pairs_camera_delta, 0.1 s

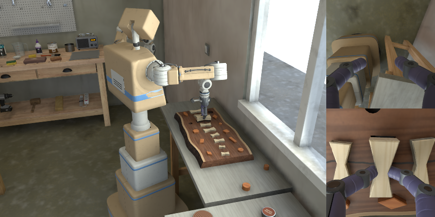R 259 51 1933, 4 87 49, -13 -48 87, 10, tips 0 -11 144, 0 16 146. L -93 -241 2337, 3 89 45, 88 -23 40, 40, tips 0 29 146, 0 -28 146. Base. Camera 996, -4 -89 -45

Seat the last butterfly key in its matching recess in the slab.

R: position x=+0 y=+10 z=+5 rotation rx=+0.1 ry=-0.1 rz=+0.2 grip=-9 thumb thumb_x=+0 thumb_y=+33 thumb_z=-22 index index_x=+0 index_y=-50 index_z=-40 | L: grip=-1 thumb thumb_x=+0 thumb_y=+0 thumb_z=+0 index index_x=+0 index_y=+1 index_z=+0 | base forward=+0 left=+0 turn_left=+0.0
